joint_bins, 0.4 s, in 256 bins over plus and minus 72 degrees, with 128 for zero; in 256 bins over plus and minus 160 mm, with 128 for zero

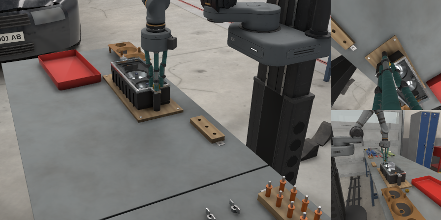R joints 28 -38 28 133 -6 21 -92, 471 -26 116, 1 0 -100, 99 13 1, 25. Torso joints 867. Base. Camera 946 1074 667, -37 -80 -48, -91 42 0

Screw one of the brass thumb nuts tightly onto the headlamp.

117 144 126 132 129 124 214 33 128 128 128 128
